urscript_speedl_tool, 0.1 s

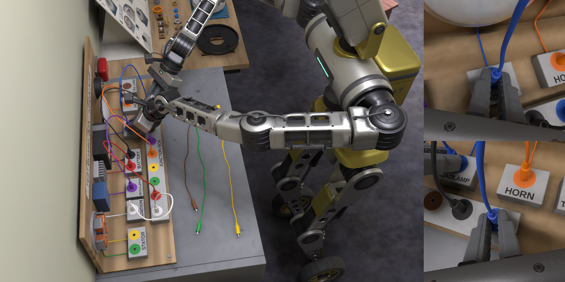R -214 1118 988, -54 74 -40, -60 0 80, 10. L -266 1118 888, -63 75 20, 30 0 95, 10. Base. Camera 1174, -1 81 59, 100 1 0

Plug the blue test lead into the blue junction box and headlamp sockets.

speedl(in_tool([0.000, 0.000, 0.000, 0.00, 0.00, 0.00]), a=5) # right
rq_move(208) # right
speedl(in_tool([0.000, 0.000, 0.000, -0.02, 0.02, 0.02]), a=5) # left
rq_move(208) # left
set_base([0.000, 0.000, 0.00])
